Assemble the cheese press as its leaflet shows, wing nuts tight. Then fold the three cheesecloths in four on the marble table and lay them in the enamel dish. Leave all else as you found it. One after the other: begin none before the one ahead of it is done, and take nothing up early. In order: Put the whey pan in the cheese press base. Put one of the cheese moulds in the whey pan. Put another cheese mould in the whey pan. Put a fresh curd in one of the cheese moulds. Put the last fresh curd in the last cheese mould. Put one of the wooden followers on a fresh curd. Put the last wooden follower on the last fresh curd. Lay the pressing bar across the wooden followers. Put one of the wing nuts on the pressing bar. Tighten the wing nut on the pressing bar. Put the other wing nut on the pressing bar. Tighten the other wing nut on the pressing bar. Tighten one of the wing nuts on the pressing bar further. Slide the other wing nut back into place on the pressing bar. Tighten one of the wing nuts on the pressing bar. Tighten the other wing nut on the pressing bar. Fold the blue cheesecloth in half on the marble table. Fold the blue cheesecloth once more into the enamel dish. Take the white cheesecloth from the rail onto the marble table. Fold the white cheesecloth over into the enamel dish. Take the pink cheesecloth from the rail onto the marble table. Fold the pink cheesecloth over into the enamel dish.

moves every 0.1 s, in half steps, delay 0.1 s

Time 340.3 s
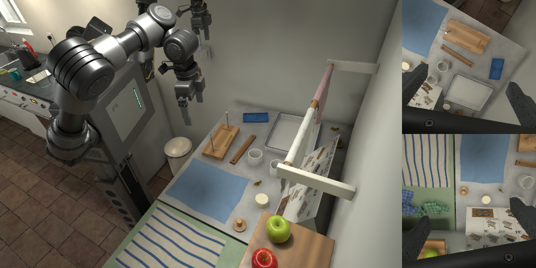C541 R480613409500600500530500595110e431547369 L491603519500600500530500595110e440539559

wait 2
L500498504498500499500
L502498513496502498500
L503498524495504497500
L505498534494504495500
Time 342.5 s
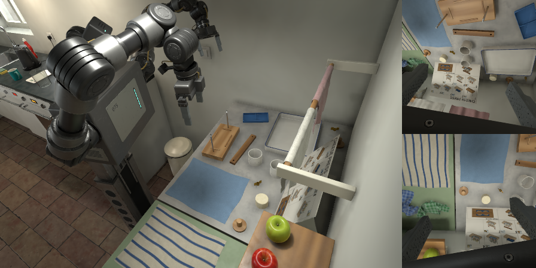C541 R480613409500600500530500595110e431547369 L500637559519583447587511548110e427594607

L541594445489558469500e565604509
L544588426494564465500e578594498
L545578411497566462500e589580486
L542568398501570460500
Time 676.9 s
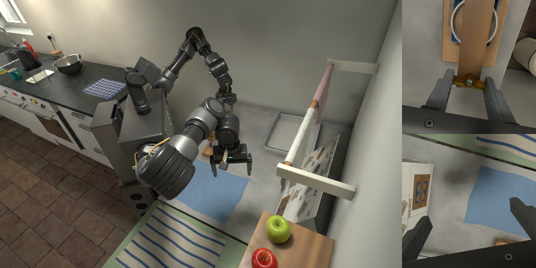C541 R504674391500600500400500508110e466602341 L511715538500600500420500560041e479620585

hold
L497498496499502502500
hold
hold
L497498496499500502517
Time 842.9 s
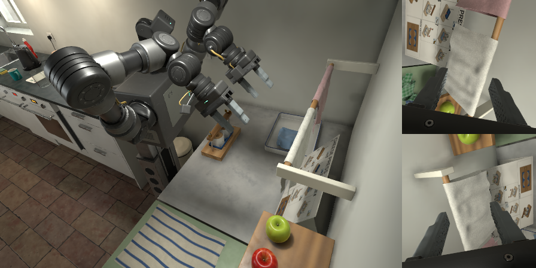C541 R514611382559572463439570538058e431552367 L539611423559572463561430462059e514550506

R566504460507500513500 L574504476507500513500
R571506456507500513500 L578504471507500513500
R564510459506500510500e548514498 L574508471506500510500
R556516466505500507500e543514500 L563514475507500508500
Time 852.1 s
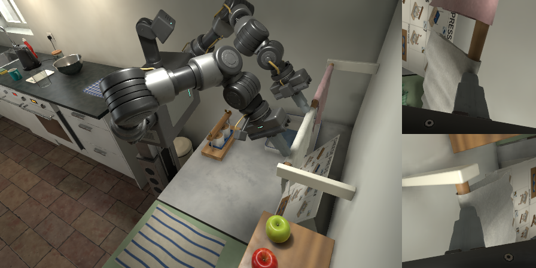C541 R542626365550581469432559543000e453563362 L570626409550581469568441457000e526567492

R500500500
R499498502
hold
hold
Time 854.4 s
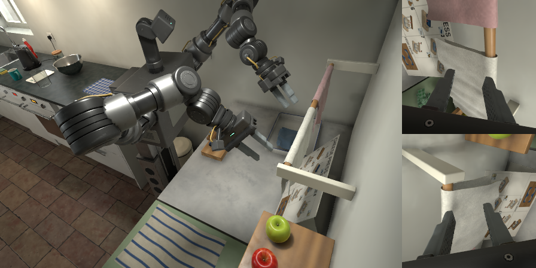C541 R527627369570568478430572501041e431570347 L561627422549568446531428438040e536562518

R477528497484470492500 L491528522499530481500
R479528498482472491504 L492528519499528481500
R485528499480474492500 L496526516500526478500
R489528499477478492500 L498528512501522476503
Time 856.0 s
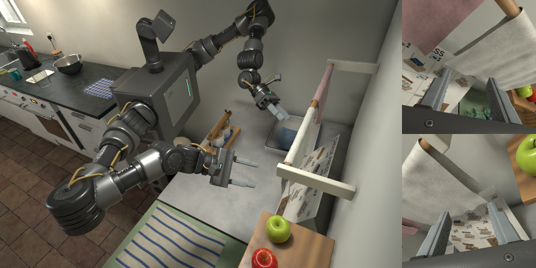C541 R521649367592537490470552420052e413610328 L560649429549537421440448439050e556586531

R499526497470484489500 L502526501503516468500
R499524497469482490500 L503526504503516468500
R499524497469482490503 L504526505503518468500
R499524497470482489500 L504524505502518470500
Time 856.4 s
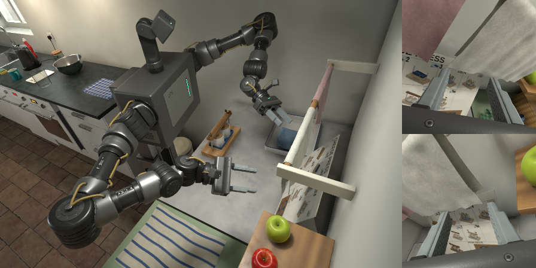C541 R521655366596529494485533407055e405625327 L561655429547528416423467446053e564609541

R498524499472484490500 L503522504502516471500
R499518497476488490500 L502518501502514474500
R499512497483490493500 L500514500501510480500e505546516
R498510499488494496500 L500508500500508487500
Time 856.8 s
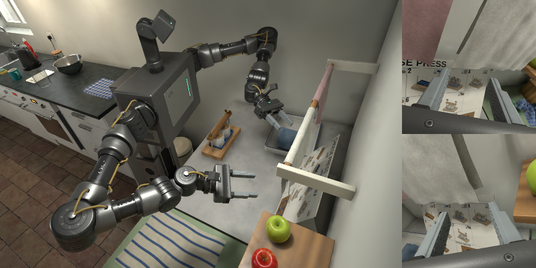C541 R521659366598522499496516401055e402629327 L562659430543522412413484454053e566623546

hold
R499502502498498499500
hold
hold
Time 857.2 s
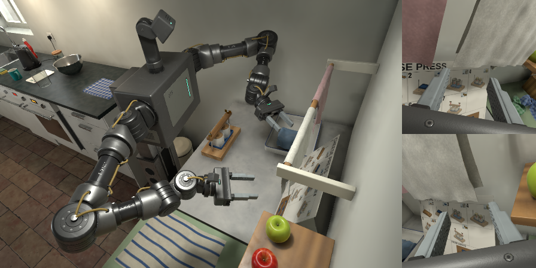C541 R521660365598521501498513401055e402630327 L561660430541520411411487456053e566625547

hold
R504502505499500497504 L501502494498500499506
R511504508499500497515 L502506488499500497516
R524510515497498496500 L505512478497502496500
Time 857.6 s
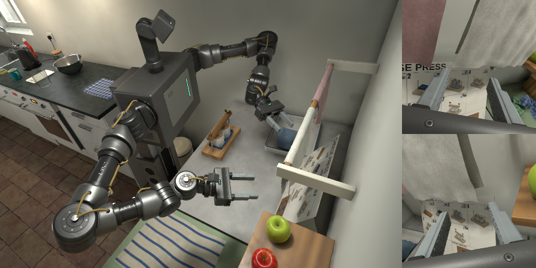C541 R521660366598520501498512401057e403630327 L561660429541520411411487456053e566625547

R535514519497496494518 L507516470496504495527
R542518524496494491500 L508520459493506492500
R545518526496494491507 L508520455493506492507
R544516523496496491500e568520500 L508518455495504493500
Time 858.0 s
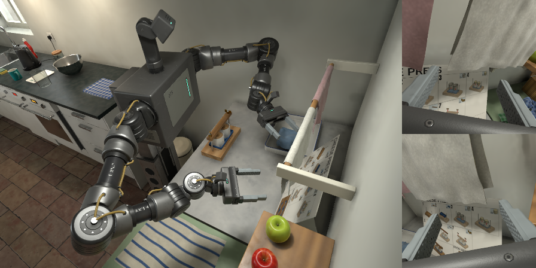C541 R529664371599515504503510400089e415634326 L563664421539515409409490460089e566634541

R543512518497498494500e563516501 L511514458496502495500
R540508510497498496500e551510502 L511508463496502495500
R536506505e544502503 L511506467
R534504504 L512506468
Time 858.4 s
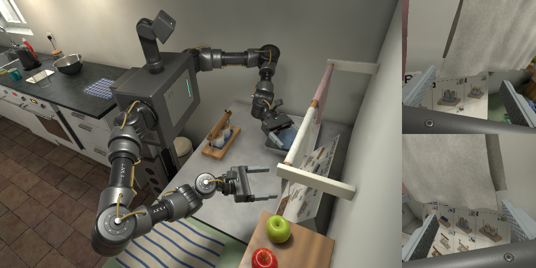C541 R537666373599512505504508400089e424636326 L565666414538511408408492461089e566637535

R532502503 L514504469
R530504502 L512504473
R527504501 L508502477
R518502500 L507500483e499494486
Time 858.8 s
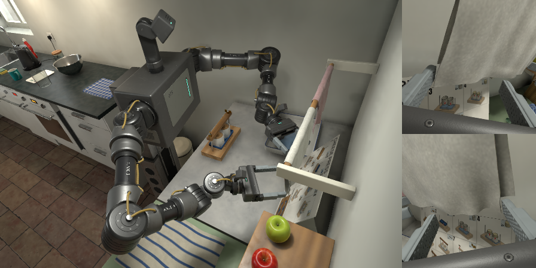C541 R544667373599512505504508400089e432636327 L568667408538511408408492461089e565638529

R511500501 L503500490e499490488
Le500490491
R502498501 L500500500
hold
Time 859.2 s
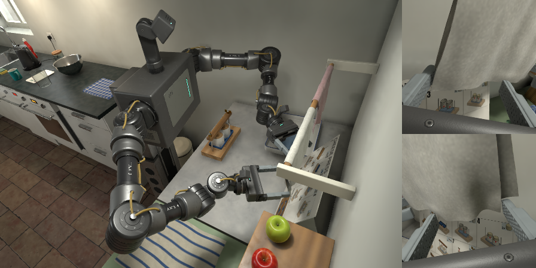C541 R545667373599512505504508400089e434636327 L568667406538511408408492461089e565637527

hold
hold
hold
hold
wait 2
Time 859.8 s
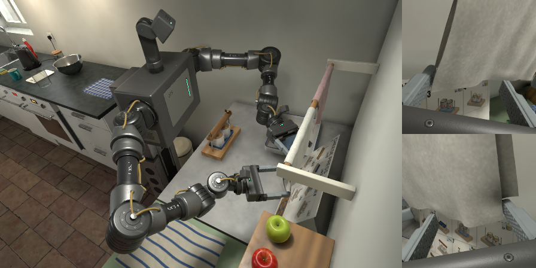C541 R546667373599512505504508400089e434636327 L568667406538511408408492461089e565637527

R499500497501500498489 L503500504500500500489
R497500494501500498478 L504500505500500500478
R495500493 L505500507
R495500493500500500480 L503500506500500500468
R497500494 L505500507
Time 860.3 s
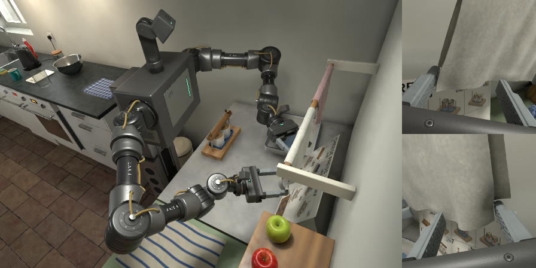C541 R545667372599511505504508400061e432636327 L569668407538511408408492461065e565637528

R497500494500500500489 L505500507500500500486
R497500494 L505500507
R495500493500500500490 L503500506500500500489
R496500491 L505500507
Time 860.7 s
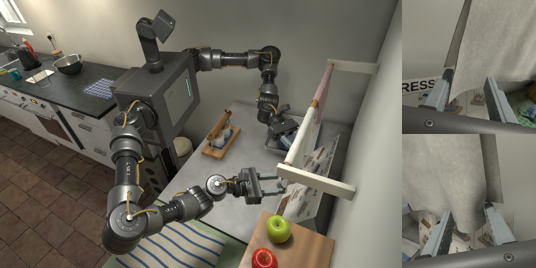C541 R544667371599511505504508400044e431636327 L570668408538511408408492461044e565637529

R496500491500500500490 L505500507500500500488
R497500494500500500490 L504500509
R496500495500500500490 L504500509500500500490
R497500494500500500490 L505500507
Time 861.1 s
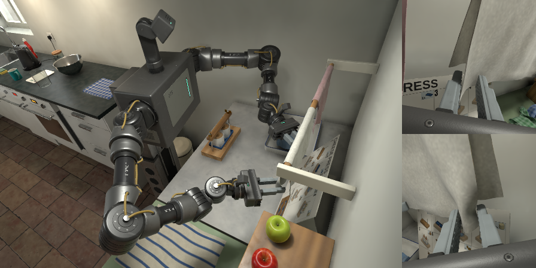C541 R543667369599511505504508400024e429636327 L571668410538511408408492461014e566637531

R495500493500500500490 L503500506500500500495
R497500494500500500491 L503500506500500500495
R497500496500500500493 L503500504500500500495
R499500497500500500495
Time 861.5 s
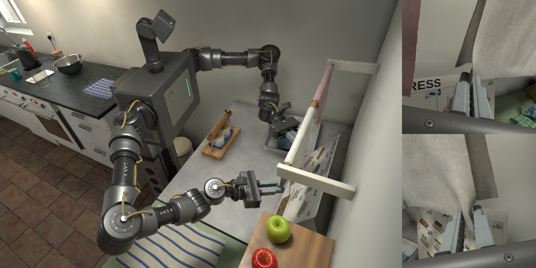C541 R543667368599511505504508400010e428635327 L572668411538511408408492461002e566637532

hold
hold
hold
hold
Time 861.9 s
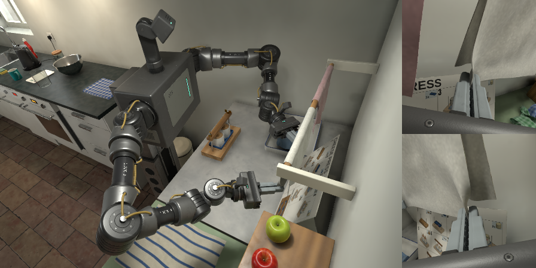C541 R543667368599511505504508400003e428635327 L572668411538511408408492461002e566637533

hold
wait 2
R495498502501500503500 L495498504501500503500
R490496506502500505500 L489494508503502504500
R483490511505498507500 L482488513505502507500
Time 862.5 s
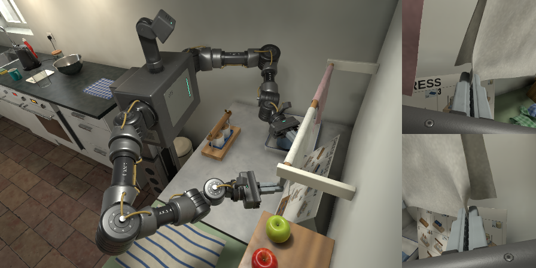C541 R542667368599513506504509401003e427635326 L571667412537512408408491461002e566636533

R475486516508498511500 L473484517507502513500
R468480522510496515500 L464478522509504516500
R465478524511496517500 L458476523511504517500
R463476523511496517500 L457474525510504519500
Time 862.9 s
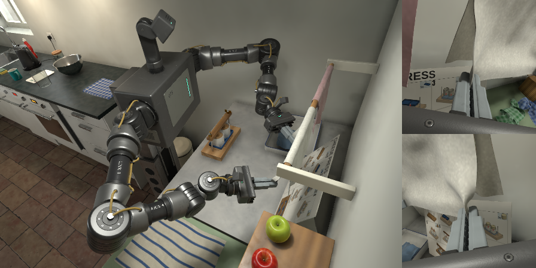C541 R537664371598520508505515401003e423631326 L566664415534520408408485463002e566630536

R463472523513496518500e470454502 L457472525509504521500
R465466524514494521500e470448502 L460466524511506522500
R464458526516494522500e477442506 L460458524515506524500
R463452523516496525500 L463450523516504526500
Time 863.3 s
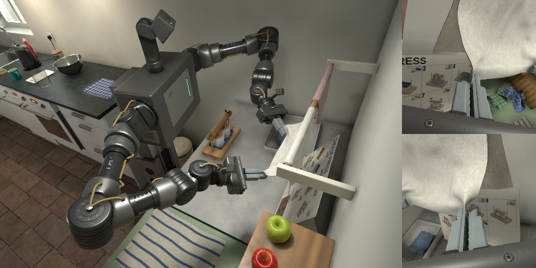C541 R529657377593533515506526404003e415620326 L557657421527532409410474464002e565613540

R463444523518498525500 L463442523515502528500
R464440522519498528500 L463442523516502529500e467392507
R465440524519496528500 L465440524516502529500
R466440523517498527500 L465440524516502529500
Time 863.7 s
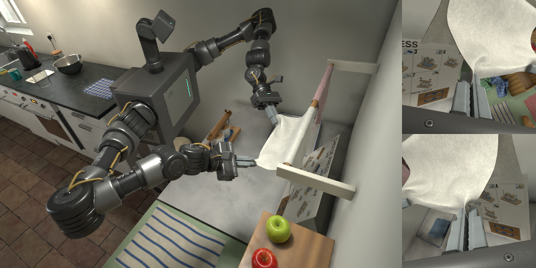C541 R521645381586546522502539408003e412608328 L549645425518546413416461462002e559592542

R465440524518498525500 L465440524516504529500
R465438524520498526500 L464438522515504528500
R465440524518496525500 L464440522515502528500
R467440523516496525500 L466440521516502526500
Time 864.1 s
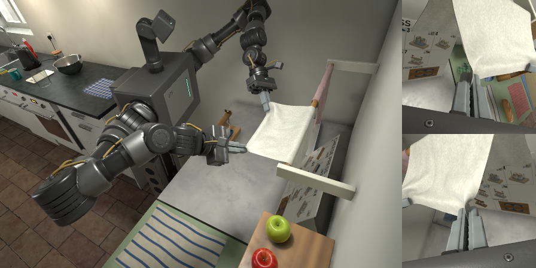C541 R514633386577557530495551414003e409599331 L542633430506557418424449459002e553580546

R470440523515498524500e495454518 L468440522515502524500
R473438522513500523500e496450520 L471440521515500519500e467454515
R473438522509500521500 L472440519513500518500e467456512
R473438522508500520500 L472438519514500516500
